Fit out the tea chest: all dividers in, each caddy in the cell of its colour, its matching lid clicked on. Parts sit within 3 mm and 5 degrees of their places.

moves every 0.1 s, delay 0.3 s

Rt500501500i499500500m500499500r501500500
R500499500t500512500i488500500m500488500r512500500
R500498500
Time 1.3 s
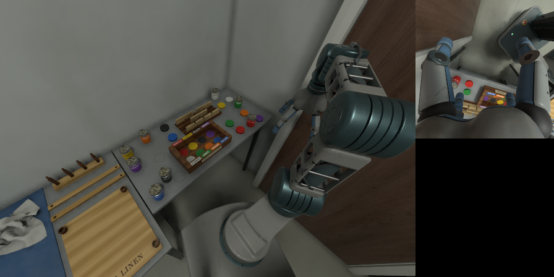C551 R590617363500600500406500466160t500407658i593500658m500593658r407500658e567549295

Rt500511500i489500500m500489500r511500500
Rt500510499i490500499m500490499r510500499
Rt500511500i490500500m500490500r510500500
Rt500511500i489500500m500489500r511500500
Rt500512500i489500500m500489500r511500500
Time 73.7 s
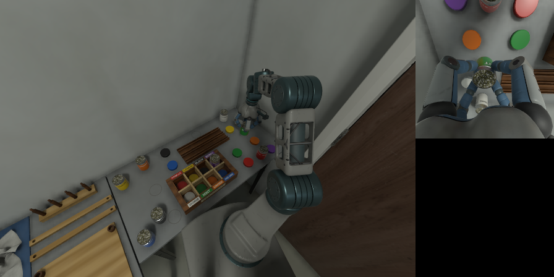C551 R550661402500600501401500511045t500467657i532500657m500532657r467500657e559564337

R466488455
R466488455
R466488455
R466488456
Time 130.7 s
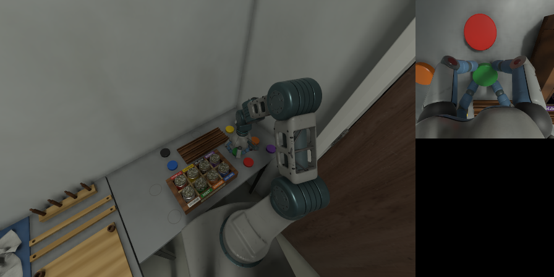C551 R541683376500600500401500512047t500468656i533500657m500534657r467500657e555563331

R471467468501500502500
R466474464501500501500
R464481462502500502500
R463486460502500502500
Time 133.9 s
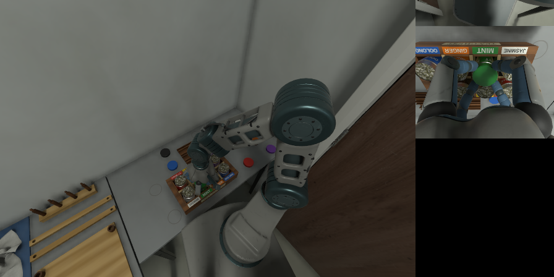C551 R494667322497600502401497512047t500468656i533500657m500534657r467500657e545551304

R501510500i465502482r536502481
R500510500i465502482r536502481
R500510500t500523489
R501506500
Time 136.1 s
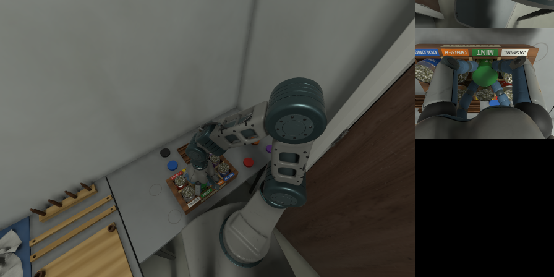C551 R494668322498600501401498511047t500468656i533500656m500534657r467500657e543551305

hold
Rt500498500
Rt500497500i502500500m500502500r497500500
R500496500t500497501i502500500
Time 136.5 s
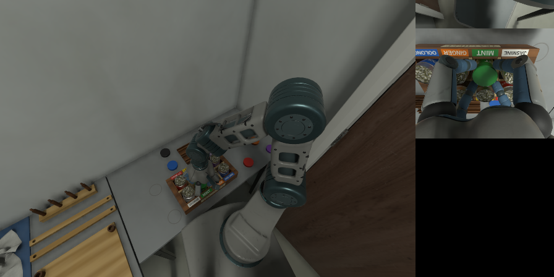C551 R494668322498600501401498511055t500464656i537500657m500538657r463500657e543551305

R501489501t500497501
R506481506m500501500
R515475514r499500500
R524478523
R533486531i501500500
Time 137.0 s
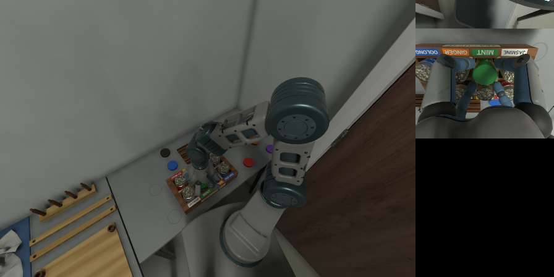C551 R494666322498600501401498511062t500460657i540500657m500540657r459500657e544551305

R537495536t500499500m500501500
R539501538500501499500
R539505538
R539508538
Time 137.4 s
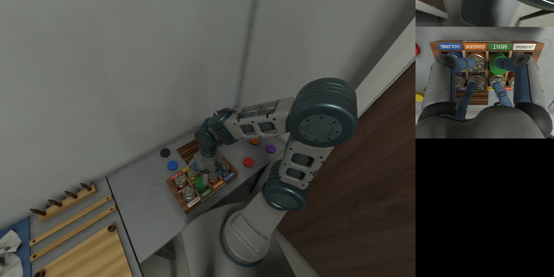C551 R503658331498600501401498511063t500459657i541500657m500541657r459500657e554549302

R539510537t500499500i501500500m500501500r499500500
R539510538e503509517
R539509538
R539509537501500499500
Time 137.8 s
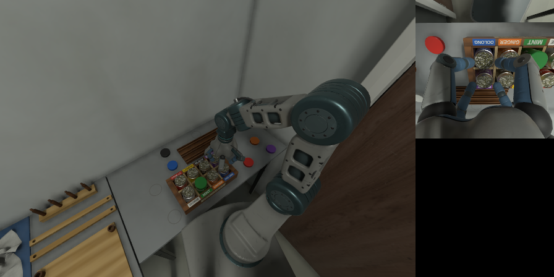C551 R519659347498600500401499512064t500458657i541500657m500542657r459500657e557550304

R538509538
R538510538
R539509537
R539509537500500499500
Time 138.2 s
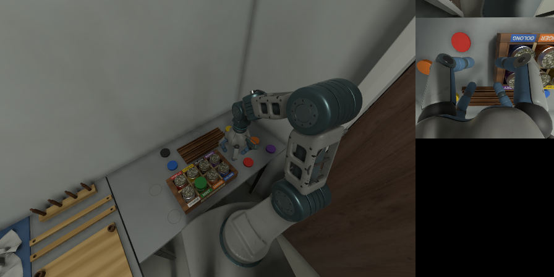C551 R535663363499600500401499512066t500457657i542500657m500542657r458500657e558553312

R538510537
R538510538
R536511535
R532514531
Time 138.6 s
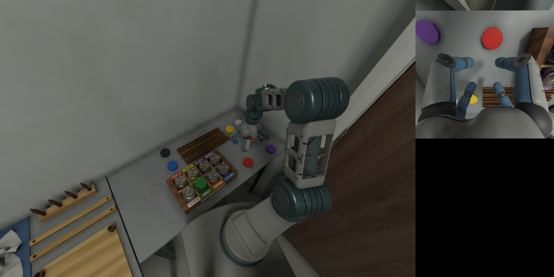C551 R551667379499600499401499512066t500457657i542500657m500543657r458500657e562558324

R523516523
R513516514
R505513507
R501508502
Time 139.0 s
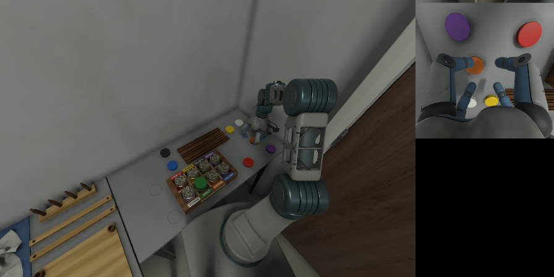C551 R566672394499600499401500512066t500457657i542500657m500543657r458500657e567566336

R500504500
hold
hold
hold
